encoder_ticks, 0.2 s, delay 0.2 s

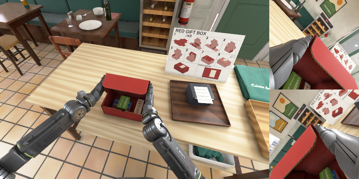R joints -2 11 -37 116 -46 -38 147, 498 -14 961, 69 72 -2, 72 -68 -14, 22, tips 45 88 63, 22 116 86, 3 128 87, -14 122 82, -33 104 71. L joints 13 43 -36 108 50 -7 87, 526 96 964, 24 -97 -3, -96 -24 13, 20, tips 41 -89 62, 23 -116 86, 4 -127 88, -14 -122 81, -34 -105 70. Torso joints 752. Base. Head 0 50. Camera 128 0 1418, 64 0 -77, 0 -100 0
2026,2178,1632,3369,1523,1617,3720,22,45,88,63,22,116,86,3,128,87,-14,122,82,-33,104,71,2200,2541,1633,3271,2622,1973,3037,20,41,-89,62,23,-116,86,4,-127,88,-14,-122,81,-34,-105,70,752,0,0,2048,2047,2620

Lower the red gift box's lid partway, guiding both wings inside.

2039,2185,1625,3360,1553,1637,3724,8,46,87,63,20,112,90,3,125,88,-16,112,90,-34,103,71,2229,2552,1587,3269,2649,1990,3041,8,48,-87,63,22,-110,91,3,-127,88,-18,-105,95,-34,-103,72,752,0,0,2048,2047,2621
